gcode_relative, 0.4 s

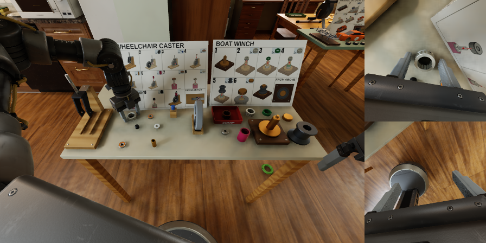R 392 -324 939, 0 0 -100, 0 -100 0, 110. L 507 397 797, 0 0 -100, 88 -47 0, 58. Base. Head 18 48. Camera 125 24 1288, 64 21 -74, 31 -95 0

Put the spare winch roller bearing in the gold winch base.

T2 G91 G1 X-0.7 Y-0.4 Z-0.4 A0.0 B0.0 C0.0 S19.8
